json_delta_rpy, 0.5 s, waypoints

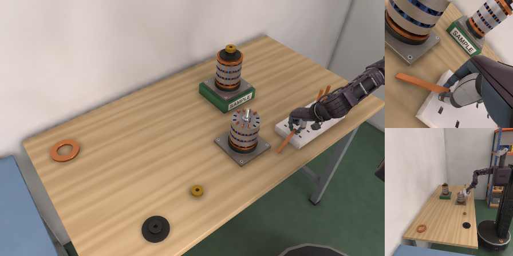R 427 -82 65, 0 0 -100, 100 7 0, 1, tips 13 29 105, 13 49 106, 6 37 56, -8 35 50, -18 34 45. Base. Camera 19 681 891, 56 -42 -72, -60 -80 0

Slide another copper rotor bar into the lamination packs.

{"arm": {"position": {"x": -1.4, "y": 20.4, "z": 24.1}, "rotation": {"roll": 0.3, "pitch": 0.4, "yaw": 0.0}, "grip": 0.00, "thumb": {"thumb_x": 0.3, "thumb_y": 7.2, "thumb_z": -2.1}, "index": {"index_x": 1.2, "index_y": -7.4, "index_z": -2.2}, "middle": {"middle_x": -0.1, "middle_y": -0.1, "middle_z": -0.2}, "ring": {"ring_x": 0.0, "ring_y": 0.1, "ring_z": -0.1}, "little": {"little_x": 0.2, "little_y": 0.0, "little_z": -0.1}}, "base": {"forward": -0.1, "left": 0.1, "turn_left": 0.0}}
